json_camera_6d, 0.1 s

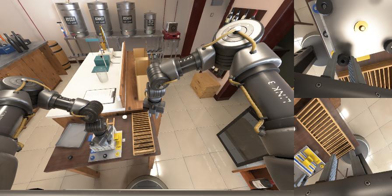R 37 106 588, 0 70 72, 97 19 -18, 30. L -249 275 631, 0 69 72, 37 -67 65, 25. Base. Head 0 46. Camera 1617, 0 -70 -72
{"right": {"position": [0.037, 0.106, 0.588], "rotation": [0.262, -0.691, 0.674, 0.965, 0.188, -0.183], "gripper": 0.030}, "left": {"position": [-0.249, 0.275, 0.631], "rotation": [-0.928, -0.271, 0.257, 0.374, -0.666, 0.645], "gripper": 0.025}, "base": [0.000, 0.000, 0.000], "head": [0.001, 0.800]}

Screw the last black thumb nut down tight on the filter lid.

{"right": {"position": [0.038, 0.106, 0.588], "rotation": [0.262, -0.690, 0.674, 0.965, 0.188, -0.183], "gripper": 0.030}, "left": {"position": [-0.247, 0.276, 0.631], "rotation": [-0.605, -0.573, 0.552, 0.796, -0.435, 0.421], "gripper": 0.000}, "base": [0.000, 0.000, 0.000], "head": [0.000, 0.800]}
